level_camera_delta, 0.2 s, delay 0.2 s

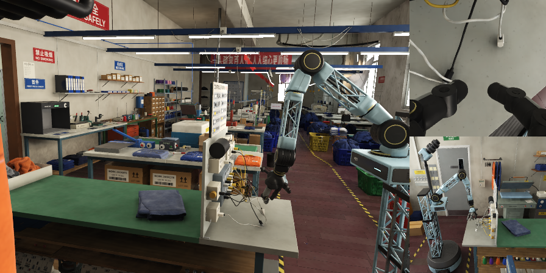R 360 552 1477, -11 90 42, 77 -19 61, 24, tips 0 -25 176, 30 124 158, 0 23 178, -30 125 157. Base. Camera 702, 0 15 99, 100 -3 0

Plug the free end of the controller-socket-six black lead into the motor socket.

R487521514500506501488t500504498i500499500m500494498r500499502 B500500500
